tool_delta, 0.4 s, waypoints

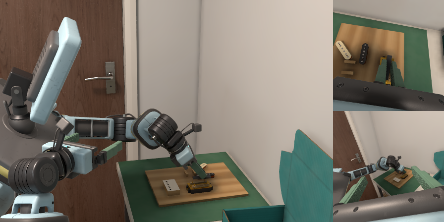R -161 420 920, 43 7 90, 90 -3 -43, 110. L 121 680 1253, 61 79 8, 14 0 -99, 11. Camera 1552, 0 35 94, 100 -1 0

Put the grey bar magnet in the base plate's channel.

R500500500 L491501499507500490496
